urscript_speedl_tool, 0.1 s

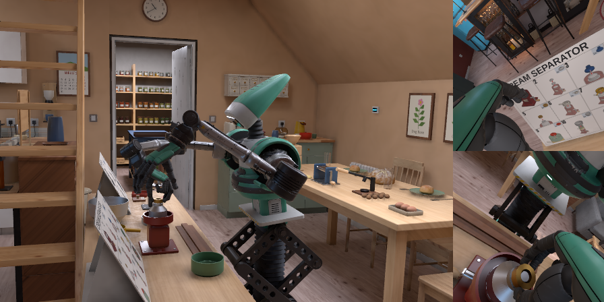R -254 399 1642, 1 100 -2, 97 0 24, 32, tips 15 22 125, 24 69 126, 6 69 125, -10 40 66, -22 39 59. L -200 270 1254, 0 100 0, 89 0 45, 96, tips 15 12 123, 21 -106 124, 4 -106 125, -13 -107 122, -28 -104 102. Base. Camera 598, 0 12 99, 100 -2 0

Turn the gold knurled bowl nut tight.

speedl(in_tool([-0.001, -0.006, 0.004, 0.05, 0.03, 1.37]), a=5) # right
rq_move(209) # right
set_thumb([0.007, 0.086, -0.016]) # right
set_index([-0.008, -0.043, -0.007]) # right
set_middle([0.000, -0.047, -0.008]) # right
set_ring([0.000, 0.000, 0.000]) # right
set_little([0.010, 0.000, -0.010]) # right
speedl(in_tool([0.000, 0.000, 0.000, 0.00, 0.00, 0.00]), a=5) # left
rq_move(0) # left
set_thumb([0.000, 0.000, 0.000]) # left
set_index([0.000, 0.000, 0.000]) # left
set_middle([0.000, 0.000, 0.000]) # left
set_ring([0.000, 0.000, 0.000]) # left
set_little([0.000, 0.000, 0.000]) # left
set_base([0.000, 0.000, 0.00])
